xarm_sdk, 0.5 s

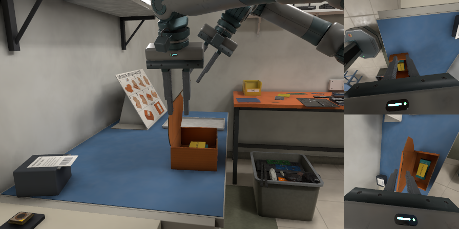R 662 -11 285, 55 3 -83, -83 -3 -55, 30. L 672 271 227, 1 -31 -95, 100 3 0, 29. Base. Camera 562 947 374, 18 -96 -23, -98 -18 -2
right.set_servo_cartesian([662.3, -10.9, 284.7, -146.4, 0.5, -87.6])
right.set_gripper_position(196)
left.set_servo_cartesian([672.3, 271.1, 227.2, -179.9, 18.1, 92.0])
left.set_gripper_position(195)
base.move(0.0, 0.0, 0.0)

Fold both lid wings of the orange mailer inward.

right.set_servo_cartesian([683.7, -118.5, 265.3, -168.0, 7.1, -87.1])
left.set_servo_cartesian([687.5, 237.3, 223.0, -179.9, 14.2, 92.5])
base.move(-0.1, -0.1, 0.0)
